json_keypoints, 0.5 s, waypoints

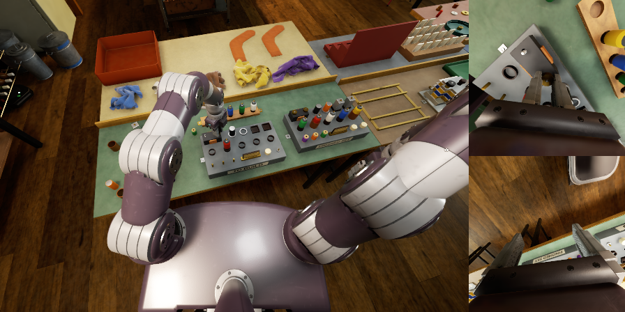R 263 -455 238, 1 -1 -100, 0 100 -1, 94. L 532 76 110, 0 0 -100, 84 -54 0, 22. Base. Head 0 62. Camera 7 -2 861, 47 0 -88, 0 -100 0
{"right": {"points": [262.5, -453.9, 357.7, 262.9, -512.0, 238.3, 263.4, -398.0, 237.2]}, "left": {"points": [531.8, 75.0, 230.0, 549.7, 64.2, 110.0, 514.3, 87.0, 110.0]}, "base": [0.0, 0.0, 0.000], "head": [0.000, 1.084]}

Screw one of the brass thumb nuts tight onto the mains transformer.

{"right": {"points": [262.2, -453.8, 357.7, 262.8, -512.0, 238.3, 263.3, -398.0, 237.2]}, "left": {"points": [531.5, 75.3, 230.1, 532.1, 65.7, 110.1, 531.7, 85.7, 110.2]}, "base": [0.1, 0.0, 0.000], "head": [-0.002, 1.084]}
